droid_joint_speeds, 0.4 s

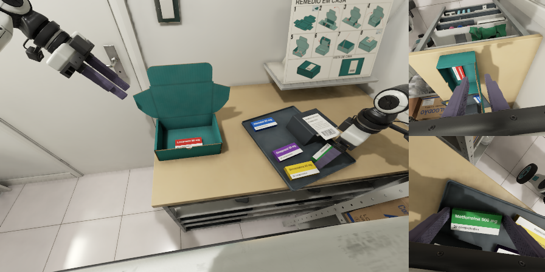R joints 55 86 -71 99 85 -75 -14, 370 -504 859, -1 0 -100, -45 89 0, 120. L joints 81 33 -58 55 99 -96 -67, 598 189 1051, -1 -55 -84, 100 0 -1, 36. Torso joints 390. Base. Head -8 52. Camera 144 -11 1352, 61 -9 -79, -14 -99 0

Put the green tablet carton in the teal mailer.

[0.00, 0.00, 0.00, 0.00, 0.00, 0.00, 0.00, 0.11, 0.00, 0.00, 0.00, 0.00, 0.00, 0.00, 0.00, 0.72, 0.000, 0.000, 0.000, 0.000, 0.00, 0.00]
